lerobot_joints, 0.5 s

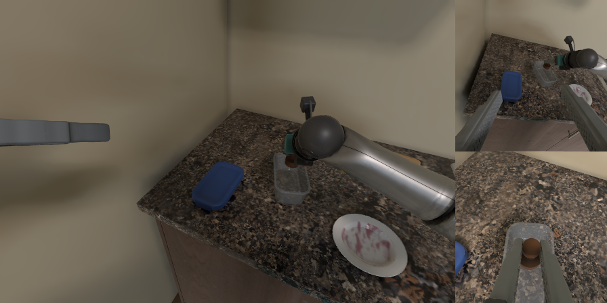R joints 28 56 -31 117 -158 84 63, 490 -332 1029, 65 -31 -69, -44 -90 -1, 22. L joints 43 51 -6 143 -92 77 38, 340 70 1258, 49 -74 -46, -67 -66 35, 80. Torso joints 333. Camera 93 -26 1396, 76 -24 -61, -30 -95 0
{"right_j1.pos": 28.2, "right_j2.pos": 55.9, "right_j3.pos": -30.6, "right_j4.pos": 116.5, "right_j5.pos": -157.5, "right_j6.pos": 83.7, "right_j7.pos": 63.3, "right_grip.pos": 27, "left_j1.pos": 42.8, "left_j2.pos": 51.4, "left_j3.pos": -6.1, "left_j4.pos": 142.8, "left_j5.pos": -91.7, "left_j6.pos": 77.2, "left_j7.pos": 38.2, "left_grip.pos": 100, "t1.pos": 332.7}

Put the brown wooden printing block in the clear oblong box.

{"right_j1.pos": 26.7, "right_j2.pos": 56.4, "right_j3.pos": -39.8, "right_j4.pos": 110.8, "right_j5.pos": -163.1, "right_j6.pos": 74.1, "right_j7.pos": 70.1, "right_grip.pos": 0, "left_j1.pos": 43.1, "left_j2.pos": 51.4, "left_j3.pos": -6.2, "left_j4.pos": 142.7, "left_j5.pos": -91.5, "left_j6.pos": 77.3, "left_j7.pos": 38.3, "left_grip.pos": 100, "t1.pos": 331.7}
